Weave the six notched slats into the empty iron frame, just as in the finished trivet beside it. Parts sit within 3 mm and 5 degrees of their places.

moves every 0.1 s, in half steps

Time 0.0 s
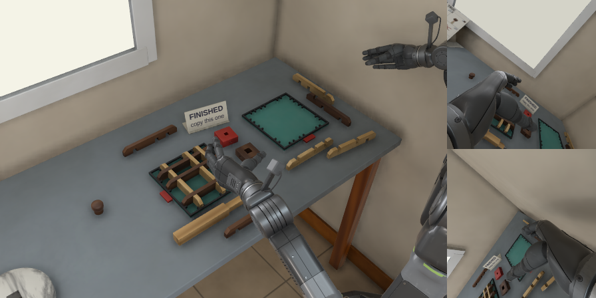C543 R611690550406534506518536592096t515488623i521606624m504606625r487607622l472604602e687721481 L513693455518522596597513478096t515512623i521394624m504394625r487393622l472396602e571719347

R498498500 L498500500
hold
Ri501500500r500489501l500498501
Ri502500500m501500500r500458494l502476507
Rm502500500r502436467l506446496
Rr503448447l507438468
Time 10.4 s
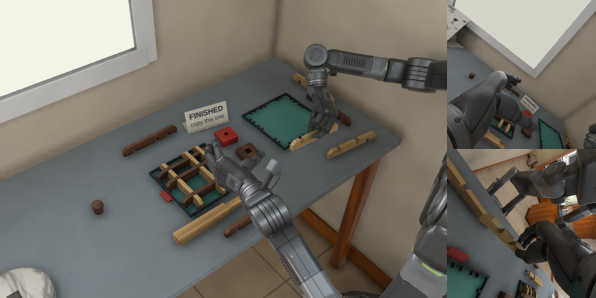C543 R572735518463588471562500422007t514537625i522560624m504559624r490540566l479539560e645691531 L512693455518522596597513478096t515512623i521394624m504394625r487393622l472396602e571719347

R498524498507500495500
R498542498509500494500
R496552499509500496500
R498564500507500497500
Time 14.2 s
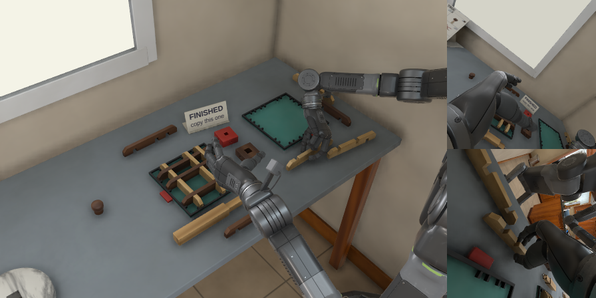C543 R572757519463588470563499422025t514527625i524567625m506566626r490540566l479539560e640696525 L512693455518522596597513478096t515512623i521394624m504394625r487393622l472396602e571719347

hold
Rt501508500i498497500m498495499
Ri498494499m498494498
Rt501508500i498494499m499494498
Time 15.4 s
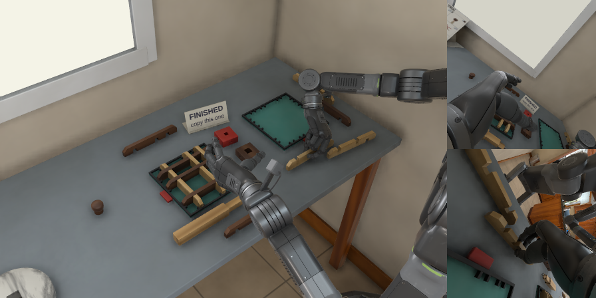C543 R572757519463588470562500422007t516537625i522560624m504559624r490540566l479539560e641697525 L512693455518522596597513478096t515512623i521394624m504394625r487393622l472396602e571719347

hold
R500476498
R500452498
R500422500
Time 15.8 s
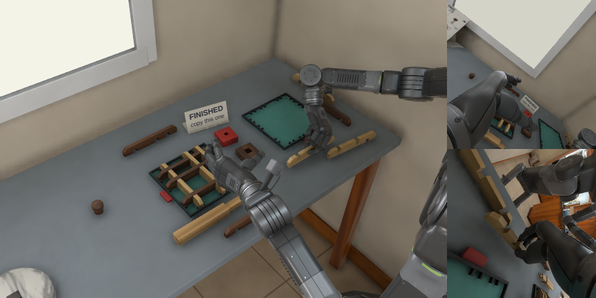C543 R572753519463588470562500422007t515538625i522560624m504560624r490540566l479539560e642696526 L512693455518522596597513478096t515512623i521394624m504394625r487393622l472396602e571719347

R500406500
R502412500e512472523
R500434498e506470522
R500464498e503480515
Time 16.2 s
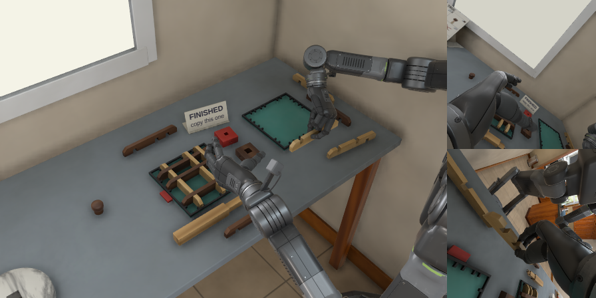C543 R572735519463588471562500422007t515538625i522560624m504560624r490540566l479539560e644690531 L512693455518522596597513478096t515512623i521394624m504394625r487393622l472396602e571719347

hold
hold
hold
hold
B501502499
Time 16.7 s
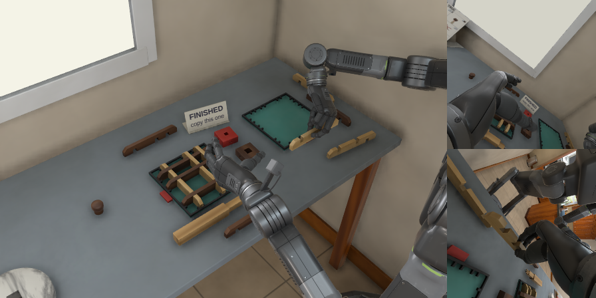C543 R572735519463588470562500422007t515538625i522560624m504560624r490540566l479539560e644689531 L512693455518522596597513478096t515512623i521394624m504394625r487393622l472396602e571719347

B502508495
B505516490
B508525485
B511533480
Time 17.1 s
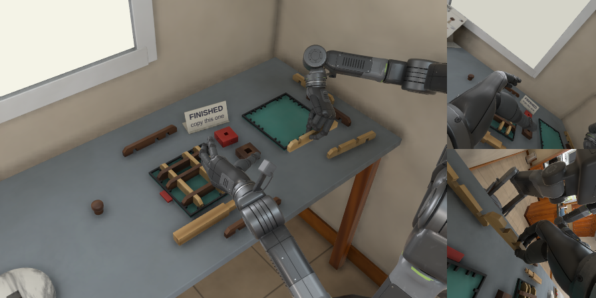C543 R570735516462588471560500420007t515538625i522560624m504560624r490540566l479539560e642690527 L508693454521522595596513475096t515512623i521394624m504394625r487393622l472396602e565719344

B513541475
B516547470
B518554467
B520558464
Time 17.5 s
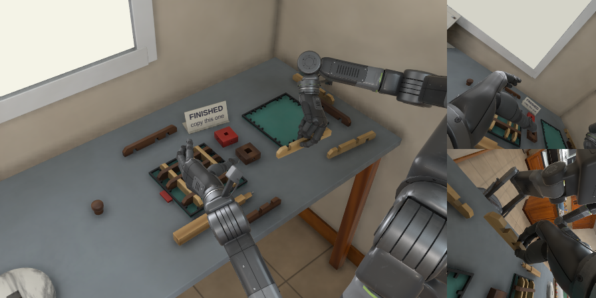C543 R562735507460588475553500415007t515538625i522560624m504560624r490540566l479539560e636690513 L495693451530522593593513467096t515512623i521394624m504394625r487393622l472396602e543719338

R500498500500500498500 B522563461
B523566459
B524568457
B524569457
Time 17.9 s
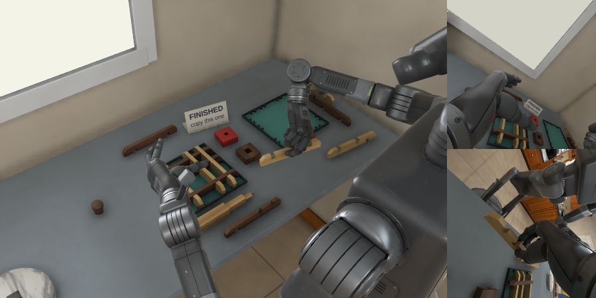C543 R550735497458588480542500409007t515538625i522560624m504560624r490540566l479539560e624689495 L476693449541522589589513456096t515512623i521394624m504394625r487393622l472396602e512719331

B524569457
B524568458
B523565459
B521561462
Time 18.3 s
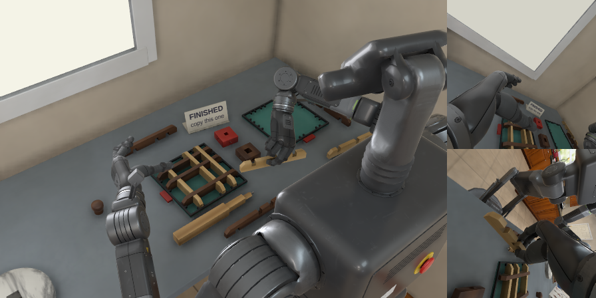C543 R537735489456588485531500405007t515538625i522560624m504560624r490540566l479539560e610689477 L458693450551522583583513445096t515512623i521394624m504394625r487393622l472396602e479719329

B519557465
B518552468
B515545472
B513538476
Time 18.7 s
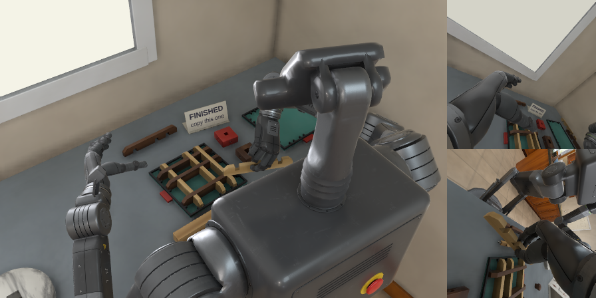C543 R526735483455588489522500402007t515538625i522560624m504560624r490540566l479539560e598689464 L444693452559522578578513438096t515512623i521394624m504394625r487393622l472396602e453719329

B510531481
B507522486
B504514491
hold
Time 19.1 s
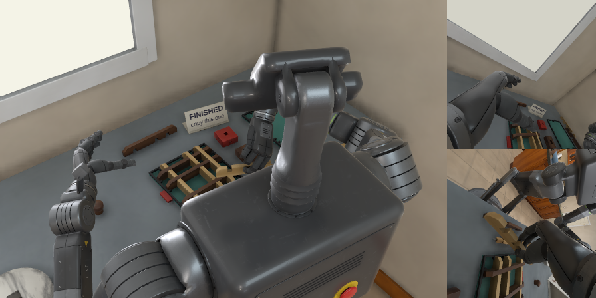C543 R522735482454588491518500402007t515538625i522560624m504560624r490540566l479539560e592689459 L439693453561522576575513435096t515512623i521394624m504394625r487393622l472396602e441719331

hold
hold
hold
hold
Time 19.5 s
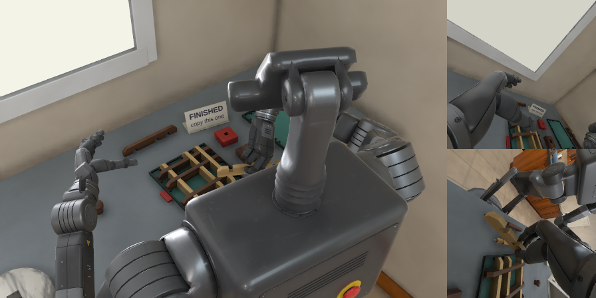C543 R523735482454588491518500402007t515538625i522560624m504560624r490540566l479539560e592689459 L440693454561522576575513435096t515512623i521394624m504394625r487393622l472396602e441719331

R498496500500502500500
R505494507500508500500
R511492515502518500500
R516492522502530500500
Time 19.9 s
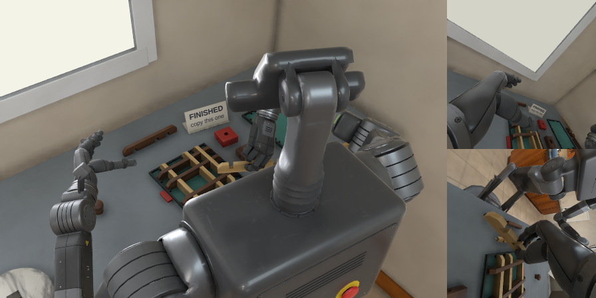C543 R524734484453588495510500400007t515538625i522560624m504560624r490540566l479539560e594689459 L439693453561522576575513435096t515512623i521394624m504394625r487393622l472396602e441719331

R519494526502542500500
R520494531502554498500
R522496533502562498500
R521496535504564501500
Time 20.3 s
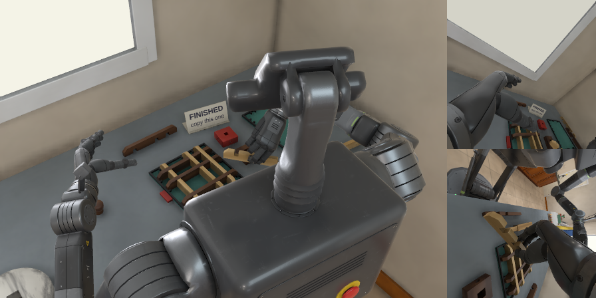C543 R528734491456589514472501404007t515538625i522560624m504560624r490540566l479539560e603689455 L440693453561522576575513435096t515512623i521394624m504394625r487393622l472396602e441719331

R521498537504564501500
R521498537504562501500
R521498537504564501500
R522500539504564501500
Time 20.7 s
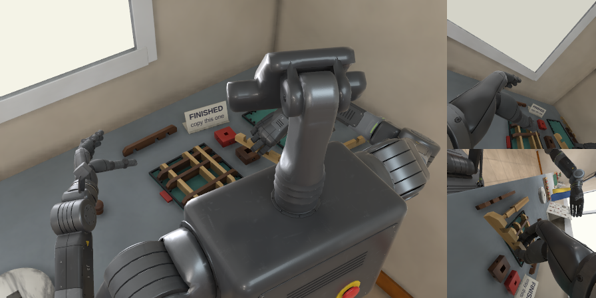C543 R533734500467588534432504426007t515538625i522560624m504560624r490540566l479539560e613689449 L440693453561522576575513435096t515512623i521394624m504394625r487393622l472396602e441719331

R522500539504564501500e541486480
R524500544504564501500
R524500544504564501500
R525502548502564500500
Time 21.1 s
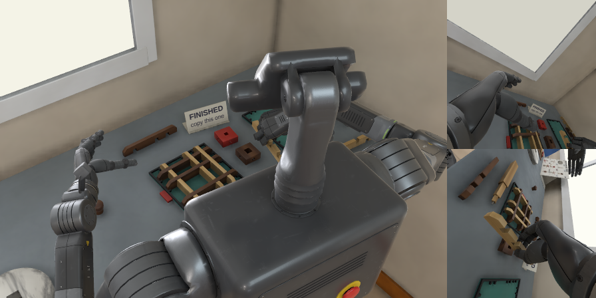C543 R538734510486587547407505463007t515538625i522560624m504560624r490540566l479539560e620687446 L440693453561522576575513435096t515512623i521394624m504394625r487393622l472396602e441719331

R527502548502564500500
R530504553502564500500
R531504556502564500500
R535506560502564500500
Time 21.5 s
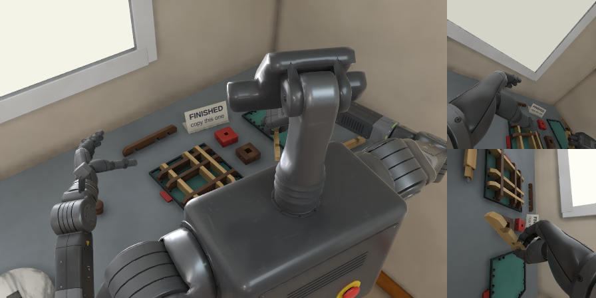C543 R546735521507587549400504508007t515538625i522560624m504560624r490540566l479539560e621687444 L440693453561522576575513435096t515512623i521394624m504394625r487393622l472396602e441719331

R538508565502564498500
R542510572500564498500
R547514577500566500500
R552520582498564500500
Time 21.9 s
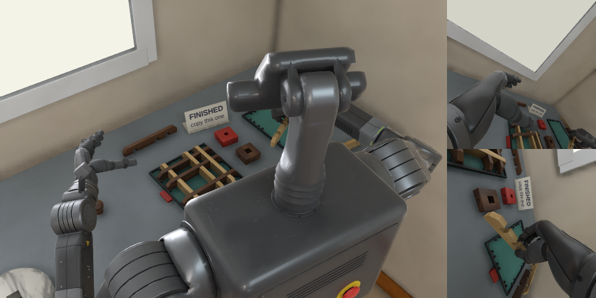C543 R556738536527587541414503551007t515538625i522560624m504560624r490540566l479539560e614692446 L440693453561522576575513435096t515512623i521394624m504394625r487393622l472396602e441719331

R556528585498560500500
R550536576498550500500
R541542559498538500500
R526540534498522500500
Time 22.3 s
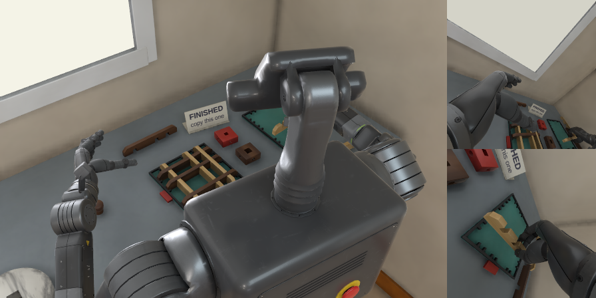C543 R565746550538588528434504575007t515538625i522560624m504560624r490540566l479539560e602695451 L440693454561522576575513435096t515512623i521394624m504394625r487393622l472396602e441719331

R513534515500510498500
R504526503500504498500
R500516498
R498508498
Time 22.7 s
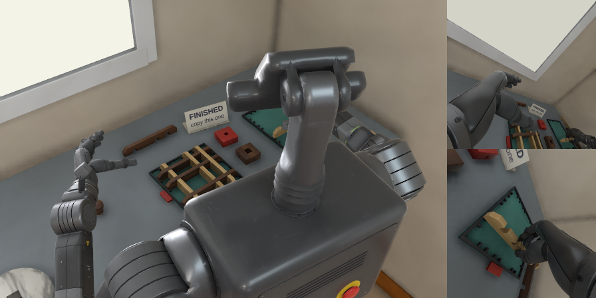C543 R567751552539588527436505577007t515538625i522560624m504560624r490540566l479539560e598696452 L440693454561522576575513435096t515512623i521394624m504394625r487393622l472396602e441719331

R498502498
hold
hold
hold
R511496498
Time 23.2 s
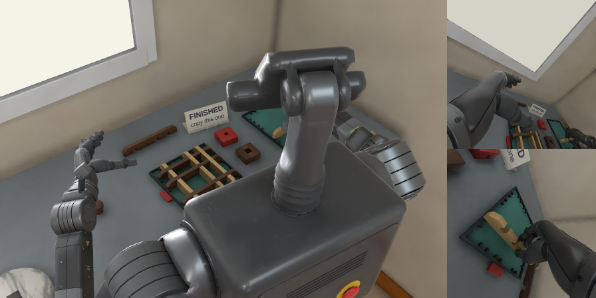C543 R566751552539588527436505577007t515538625i522560624m504560624r490540566l479539560e598696452 L440693454561522576575513435096t515512623i521394624m504394625r487393622l472396602e441719331

R519496498500502500500
R517500497
R507504497
R502506498
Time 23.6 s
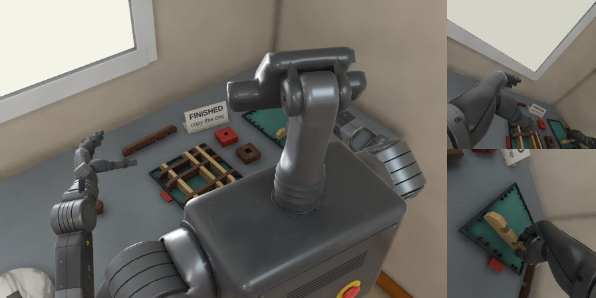C543 R569752551540588527437505577007t515538625i522560624m504560624r490540566l479539560e599696451 L440693454561522576575513435096t515512623i521394624m504394625r487393622l472396602e441719331

R498506498
R498506498
R498506498
R500506500
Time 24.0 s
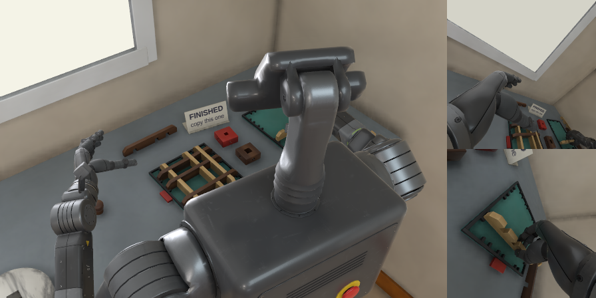C543 R569754551540588527437505577007t515538625i522560624m504560624r490540566l479539560e598697451 L440693454561522576575513435096t515512623i521394624m504394625r487393622l472396602e441719331

R498506500
R498506498
R500506498
hold
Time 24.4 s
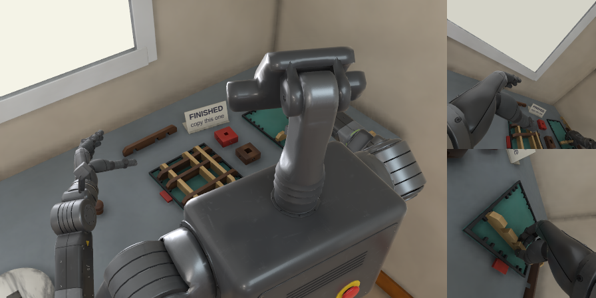C543 R569756551540588527437505577007t515538625i522560624m504560624r490540566l479539560e598697451 L440693454561522576575513435096t515512623i521394624m504394625r487393622l472396602e441719331

hold
hold
Rt499503499i500497499m500497499
Rt500499500i500499500m500499500
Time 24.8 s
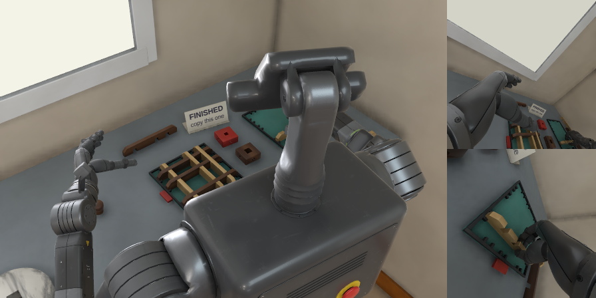C543 R569756551540588527437505577008t515537625i522560624m504560624r490540566l479539560e598697451 L440693453561522576575513435096t515512623i521394624m504394625r487393622l472396602e441719331

Ri500501500m500501500
Rt500499500i500502500m500502500
Rt500499500i500503500m500503500
Rt500498500i500503500m500503500
Ri500502500m500502500
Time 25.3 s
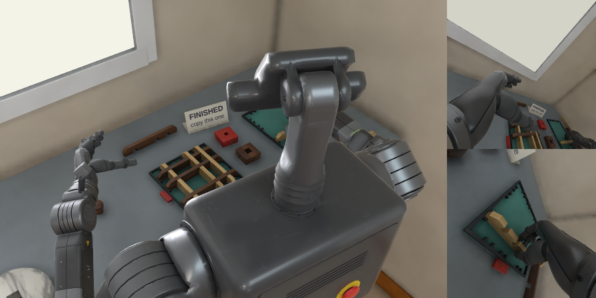C543 R569756551540588527437505577013t515535625i522563624m504563624r490540566l479539560e598697451 L440693454561522576575513435096t515512623i521394624m504394625r487393622l472396602e441719331

Rt500495499m501501500
Ri501500501m502500501
Ri501499501
Rt500499500i501499501
